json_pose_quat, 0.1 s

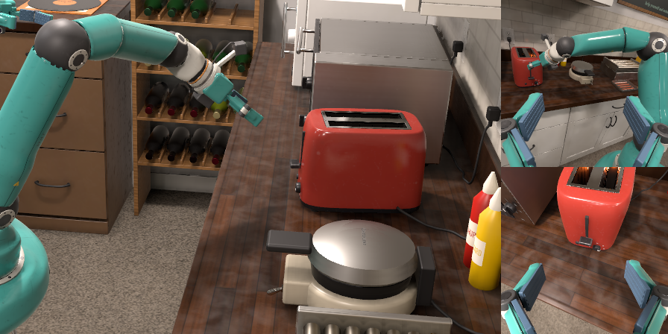R 617 -285 208, 71 -29 -64, -38 -93 0, 96. L 291 44 376, 33 -94 -7, -93 -33 16, 96. Camera -481 -1544 824, 60 69 -41, 76 -64 4
{"right": {"position": [0.617, -0.285, 0.208], "rotation": [0.082, 0.889, -0.174, 0.416], "gripper": 0.096}, "left": {"position": [0.291, 0.044, 0.376], "rotation": [0.439, 0.629, -0.374, 0.522], "gripper": 0.096}}

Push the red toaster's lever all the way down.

{"done": true}
